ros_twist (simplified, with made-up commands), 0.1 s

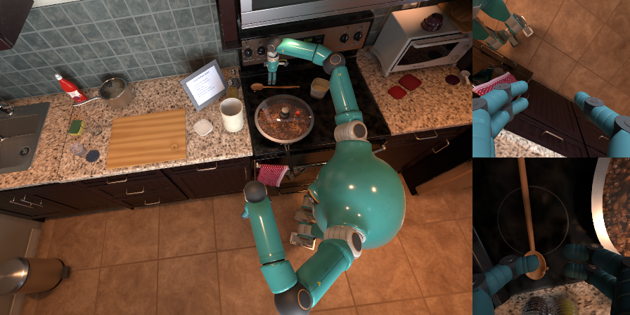R 479 -580 118, -1 1 -100, -21 98 1, 26, tips 0 -22 129, 12 21 131, -12 21 131. L 384 188 204, -1 0 -100, 62 78 0, 57, tips 0 38 145, 12 -36 146, -12 -36 146. Base. Camera 332 391 1124, 19 -40 -90, -96 -27 -8

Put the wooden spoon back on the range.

finished: true
